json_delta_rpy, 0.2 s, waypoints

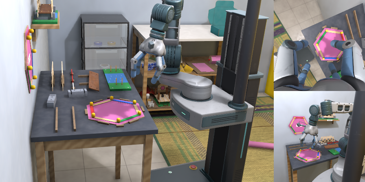R 371 78 965, 26 7 -96, 21 -98 -1, 100, tips 0 -59 158, 60 0 157, 0 60 157, -59 0 157. Camera 903 1321 1442, -34 -86 -38, -93 35 4

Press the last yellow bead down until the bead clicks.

{"arm": {"position": {"x": 0.3, "y": 0.6, "z": 11.5}, "rotation": {"roll": -0.5, "pitch": 0.4, "yaw": -0.5}, "grip": 0.63, "thumb": {"thumb_x": 0.0, "thumb_y": -0.2, "thumb_z": 0.0}, "index": {"index_x": 0.3, "index_y": 0.0, "index_z": 0.3}, "middle": {"middle_x": 0.0, "middle_y": 0.2, "middle_z": 0.2}, "ring": {"ring_x": -0.4, "ring_y": 0.0, "ring_z": 0.0}}}
